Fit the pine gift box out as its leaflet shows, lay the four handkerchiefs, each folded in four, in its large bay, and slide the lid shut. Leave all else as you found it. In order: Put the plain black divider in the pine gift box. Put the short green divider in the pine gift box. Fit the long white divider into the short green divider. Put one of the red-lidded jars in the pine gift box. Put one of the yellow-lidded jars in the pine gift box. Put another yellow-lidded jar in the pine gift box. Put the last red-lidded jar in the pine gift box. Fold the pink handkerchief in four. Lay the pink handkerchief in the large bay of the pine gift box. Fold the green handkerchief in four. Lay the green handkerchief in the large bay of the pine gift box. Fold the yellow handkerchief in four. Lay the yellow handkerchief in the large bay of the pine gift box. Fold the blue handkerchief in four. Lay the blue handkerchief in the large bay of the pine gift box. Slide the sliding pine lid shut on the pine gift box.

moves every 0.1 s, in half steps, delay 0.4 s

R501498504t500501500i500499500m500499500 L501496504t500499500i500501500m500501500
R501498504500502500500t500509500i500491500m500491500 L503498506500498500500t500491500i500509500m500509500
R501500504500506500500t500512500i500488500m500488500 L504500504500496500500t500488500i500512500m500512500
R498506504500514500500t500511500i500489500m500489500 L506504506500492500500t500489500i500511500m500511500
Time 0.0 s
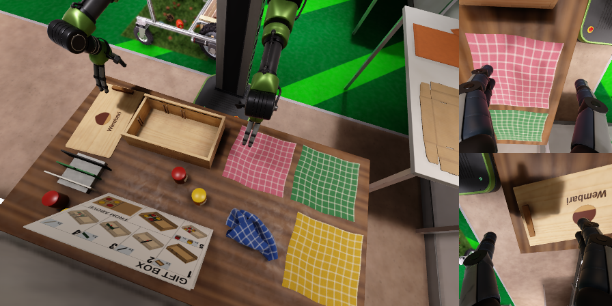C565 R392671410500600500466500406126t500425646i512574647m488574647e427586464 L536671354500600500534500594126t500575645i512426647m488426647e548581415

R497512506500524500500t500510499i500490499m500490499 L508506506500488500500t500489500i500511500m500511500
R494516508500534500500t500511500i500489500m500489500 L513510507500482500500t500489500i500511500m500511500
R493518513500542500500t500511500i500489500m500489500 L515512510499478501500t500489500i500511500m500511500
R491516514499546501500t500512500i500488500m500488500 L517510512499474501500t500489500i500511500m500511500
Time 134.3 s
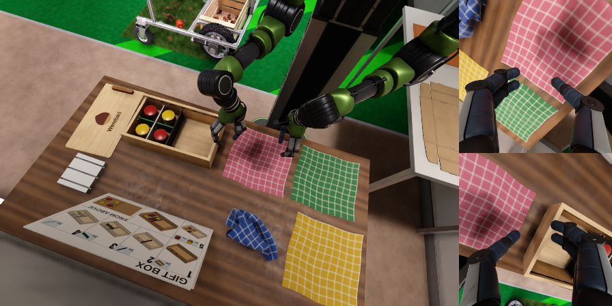C565 R510666338489596473406482471049t500466645i512533647m488533646e551601417 L564671333489595472492527596050t500534645i512467646m488467646e647601374

R530542508505456509500 L517532486503520492500
R525542509510456507500 L516532488509518492500
R520540506515458505500 L514532489512518492500
R517540506520458503500 L514534489513518490500
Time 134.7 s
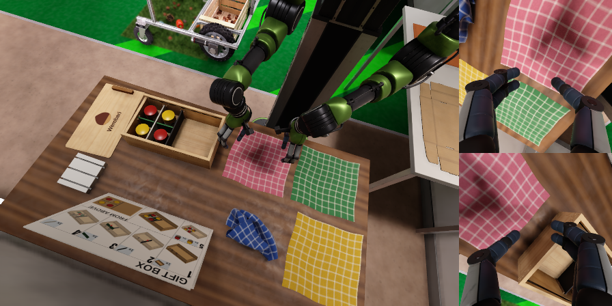C565 R516674340489595472418475448049t500466645i512533647m488533646e552601419 L568677330490596473505527596050t500534645i512467646m488467646e644601372

R515538507523458501500 L513534490514518492500
R514538506523460501500 L510534490514518492500
R514540509523460501500 L510532493516518490500
R514540509523460501500 L510532493516516490500
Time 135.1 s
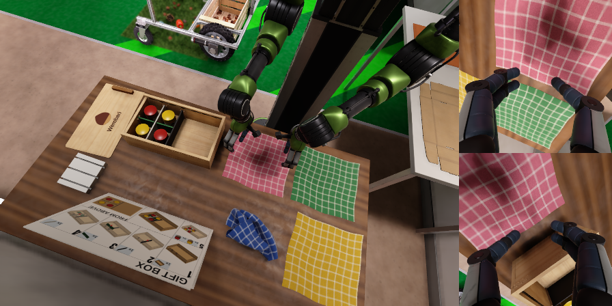C565 R520681341492597475435476428049t500466645i512533647m488533646e551601417 L570683328492597479517522596050t500534645i512467646m488467646e641600369

R511540506521468499500 L509534495514514492500
R510538504517476498500 L507536496516510493500
R506536503514488498500 L504534499513506493500
R504530504511494497500 L501528499511502495500
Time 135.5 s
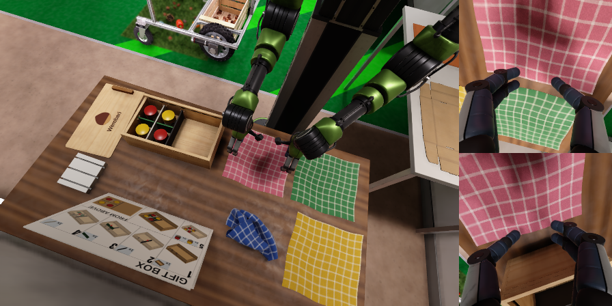C565 R522688342496599487454486412049t500466645i512533647m488533646e548601410 L572689326495599488528513595050t500534645i512467646m488467646e635598364

R503522503509498497500 L501522501
R503514503506500497500 L501514501504500499500
L503506503503500500500
hold
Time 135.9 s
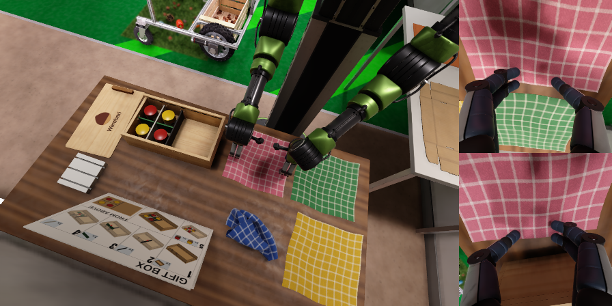C565 R524695343499600496466496406049t500466645i512533647m488533646e545600402 L573695325499600497534504594050t500534645i512467646m488467646e627595357

hold
R501500501
hold
hold
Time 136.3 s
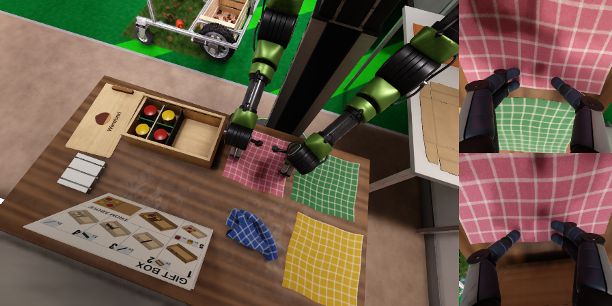C565 R524697343500600500466500406049t500466645i512533647m488533646e544600398 L573698326500600500534501594050t500534645i512467646m488467646e623593354

L500500500
R501500501 L501502501
L501502501
R501502501 L501502501
R501502501 L501502501
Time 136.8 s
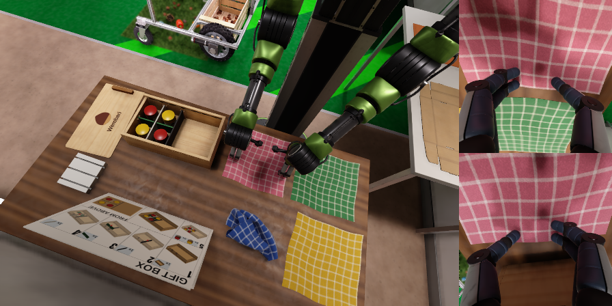C565 R524698343500600500466500406049t500466645i512533647m488533646e544600398 L573697326500600500534500594050t500534645i512467646m488467646e623593353

R501502501 L501502501
R501502501 L501502501
R501502501 L501502501
R501502501 L501502501
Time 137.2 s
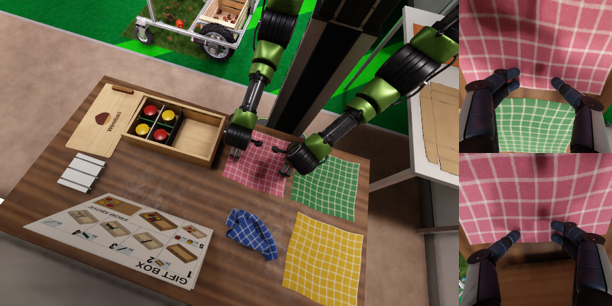C565 R524698343500600500466500406049t500466645i512533647m488533646e544599398 L573698326500600500534500594050t500534645i512467646m488467646e622592353

R501502501 L503502503
L501502501
hold
hold
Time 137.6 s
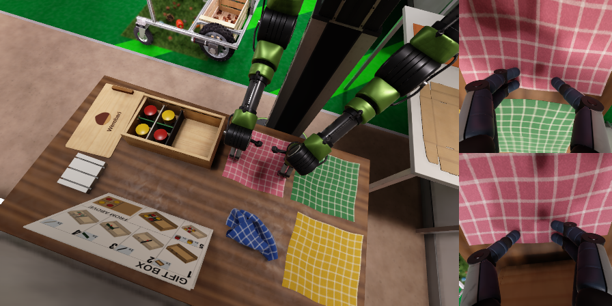C565 R524699343500600500466500406049t500466645i512533647m488533646e544599397 L572699325500600500534500594050t500534645i512467646m488467646e622592352

hold
hold
R501500501 L504500502
R501502501
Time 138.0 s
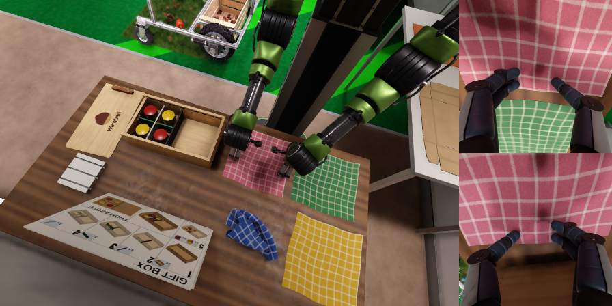C565 R524699343500600500466500406049t500466645i512533647m488533646e544599397 L572699325500600500534500594050t500534645i512467646m488467646e621592352

L504502502
R501502501 L501502501
R501502501 L501504501m500501500
R501504501
R503502500 L501502501
Ri500501500 Lt500500501m500501501
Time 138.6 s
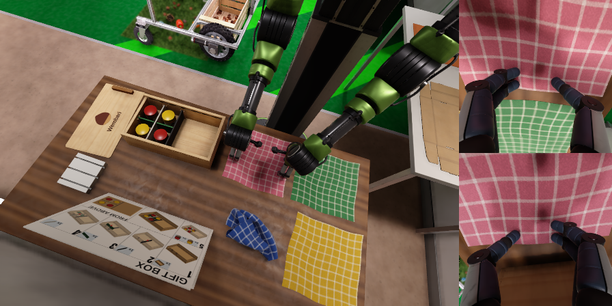C565 R524699343500600500466500406049t500466645i512533647m488533646e543599397 L573699325500600500534500594050t500534645i512467646m488467646e621592352

Rt500500501 L501500501
hold
Rt500499501m500501501 Lt500499500
hold
hold
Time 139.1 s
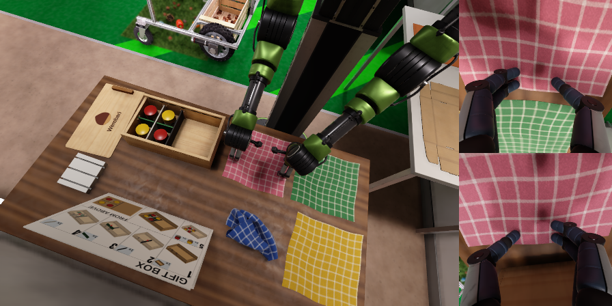C565 R524699343500600500466500406049t500466645i512532646m488533646e543599396 L573699325500600500534500594050t500534645i512467646m488467646e621591352

Rt500505500i500495500m500495500 Lt500494500i500504501m500506500
R503502503
Rt500506500m500495500 Li500505500
Rt500506500i500495500m500495500 Lt500494500i500505500m500506500
Rt500506500i500495500m500495500 Lt500494500i500506500m500506500
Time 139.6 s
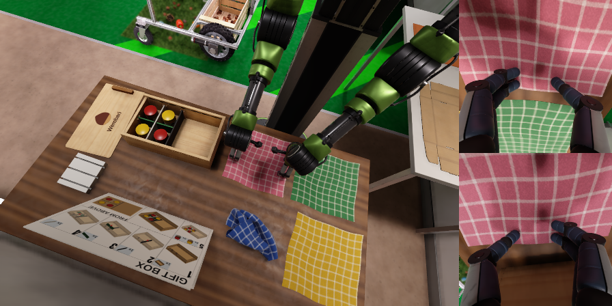C565 R524699343500600500466500406050t500466646i512533646m488532647e543599396 L573699325500600500534500594050t500534646i512467646m488467647e621592352

Rt500506500m500495500 Li500505500
R501500501t500506500i500495500m500495500 L501500501t500494500i500505500m500505500
Rt500506500i500496500m500495500 Lt500495500i500506500m500505500
R501502501t500506500i500496500m500495500 Lt500495500m500505500
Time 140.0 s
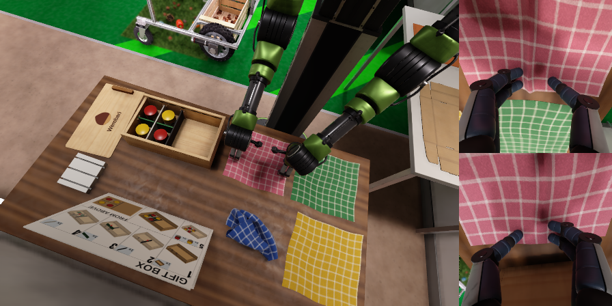C565 R524699343500600500466500406038t500472646i512527646m488527647e543599396 L573699325500600500534500594037t500528646i512473647m488473647e621592352

Rt500506500i500496500m500495500 Lt500495500i500505500m500505500
Rt500505500i500496500m500495500 Lt500495500i500506500m500505500
Rt500505500i500496500m500495500 L501502501t500495500i500506500m500505500
Rt500505500i500496500m500495500 Lt500495500i500506500m500505500
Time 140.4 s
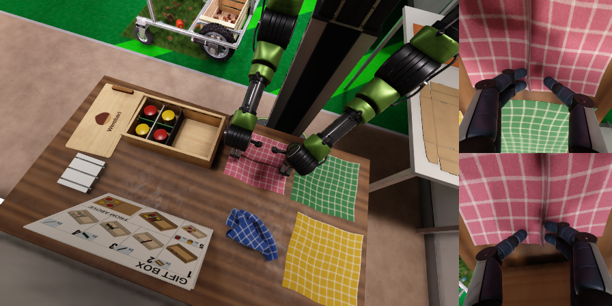C565 R524699343500600500466500406026t500478646i512522646m488521647e543599396 L572699325500600500534500594025t500521646i512479647m488479647e621592352

Rt500505500i500496500m500495500 Lt500495500i500506500m500506500
Rt500505500i500496500m500495500 Lt500495500i500506500m500505500
Rt500505500i500496500m500495500 Lt500495500i500506500m500505500
Rt500505500i500496500m500495500 L504500502t500495500i500506500m500505500
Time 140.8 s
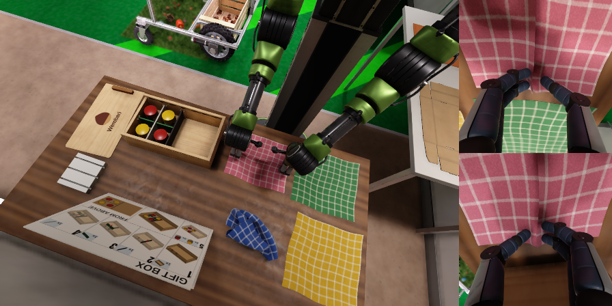C565 R524699343500600500466500406015t500484645i512518646m488516647e543599396 L572699326500600500534500594014t500516646i512485647m488484647e621592352

Rt500505500i500495500m500495500 Lt500495500i500506500m500505500
Rt500505500i500495500m500495500 Lt500495500i500506500m500505500
Rt500505500i500495500m500495500 L503502503t500494500i500507500m500506500
Rt500501500i500495500m500494500 Lt500499499i500503499m500507499
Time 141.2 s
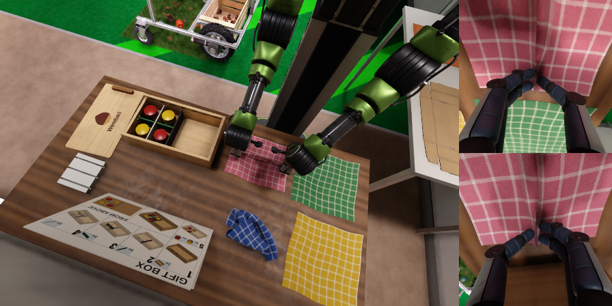C565 R524699343500600500466500406004t500491645i512513646m488510647e543599396 L572699325500600500534500594002t500510645i512492647m488490647e621591352

R500502503i500494499m500496499 Lt500496498i500505498m500503499
Rt500500499i500493499m500498499 L501502501t500489495i500510495m500508496
Ri500493499 Lt500484493i500513494m500511495
R501502504 Lt500481491i500516493m500514494
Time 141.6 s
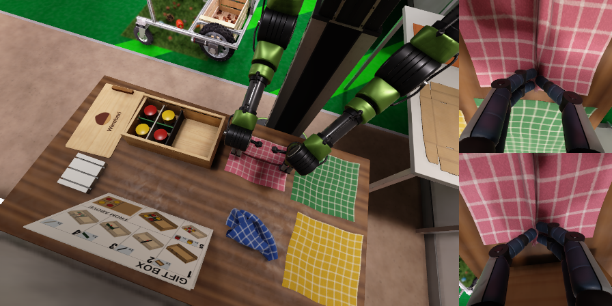C565 R524699343500600500466500406000t500494646i512509647m488508648e543599396 L572699325499600500534500594000t500508647i512494649m488493648e621592352

Rt500505498i500496498m500496498
Rt500511495i500493496m500492496
Rt500516492i500489494m500488494
Rt500516492i500488494m500487494 L504502502
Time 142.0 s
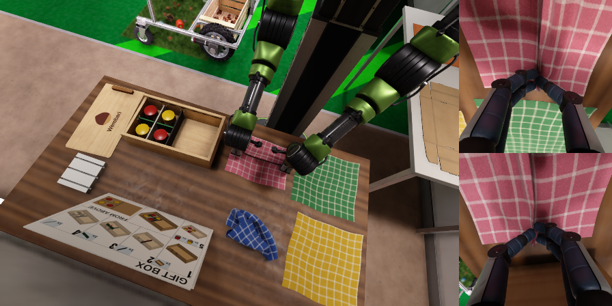C565 R524699343500600499466500406000t500492646i512506647m488507647e543599397 L572699325500600500534500594000t500507646i512495648m488495647e621592352

hold
hold
hold
R501502501 L503500503
hold
L503502503
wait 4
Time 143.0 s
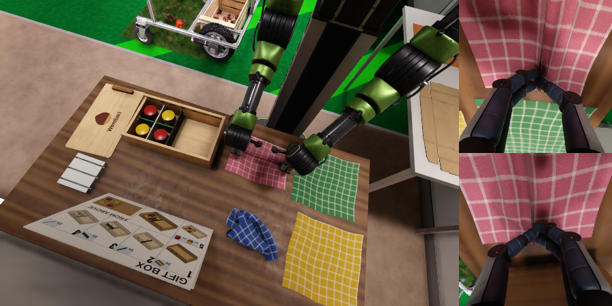C565 R524699343500600500466500406000t500493645i512505647m488505646e543599397 L572699325500600500534500594000t500507646i512496648m488495647e621592352

L504500502
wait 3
R501498501 L503498503
R501496501 L501494501
R501488501499500501500 L501488501497500500500
R501480501497500503500 L501480501m500513493
R501472501 L503474503496500501500
R503468503494500503500 L501468501496500501500
R501466501 L501466501494500503500
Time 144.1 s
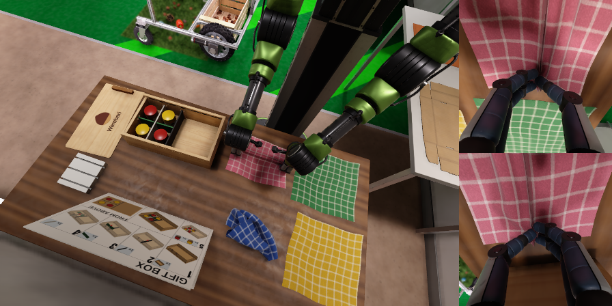C565 R524699343500600500466500406000t500493645i512505647m488505646e543599397 L573699326500600500534500594000t500507646i512496648m488495647e622592352

R501466501494498503500 L500464500494500503500
R501462501490498504500 L503462500490500504500
R500458500484500507500 L501460499484500504500
R500456500480500508500 L503456500479500507500
